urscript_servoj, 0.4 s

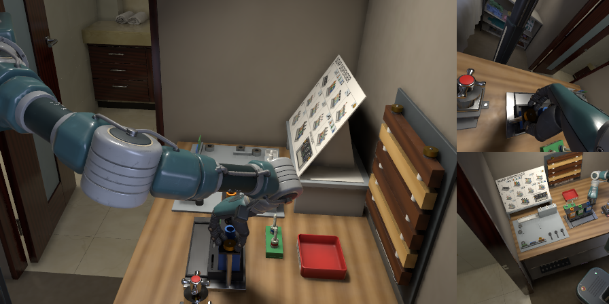R joints 72 65 -94 74 123 -83 -118, 452 -353 140, 1 0 -100, -47 88 0, 29, tips 14 25 124, 24 70 125, 6 67 124, -10 40 63, -21 40 57. Torso joints 857. Base. Camera 125 -987 750, 40 79 -47, 90 -44 2
servoj([1.2635, 1.1284, -1.6490, 1.2879, 2.1481, -1.4436, -2.0508])
rq_move(179)
set_thumb([0.014, 0.025, 0.124])
set_index([0.024, 0.070, 0.125])
set_middle([0.006, 0.067, 0.124])
set_ring([-0.010, 0.040, 0.063])
set_little([-0.021, 0.040, 0.057])
set_torso([0.857])
set_base([0.000, 0.000, 0.0000])

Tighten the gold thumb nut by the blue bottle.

servoj([1.3410, 0.9495, -1.7351, 1.2663, 1.8517, -1.7620, -2.6474])
rq_move(194)
set_thumb([0.015, 0.028, 0.124])
set_index([0.024, 0.066, 0.125])
set_middle([0.007, 0.066, 0.125])
set_ring([-0.010, 0.040, 0.067])
set_little([-0.021, 0.039, 0.059])
set_base([0.000, 0.000, 0.0007])
